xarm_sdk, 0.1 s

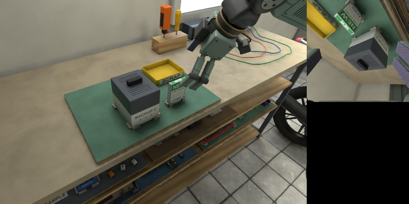R 610 -72 210, 48 -6 -88, -46 83 -31, 120. Camera 423 350 483, 43 -60 -67, -80 -60 3
arm.set_servo_cartesian([610.0, -71.8, 209.9, -160.3, 21.6, -143.3])
arm.set_gripper_position(849)

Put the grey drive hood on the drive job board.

arm.set_servo_cartesian([631.9, -57.2, 206.9, -151.7, 11.3, -119.7])
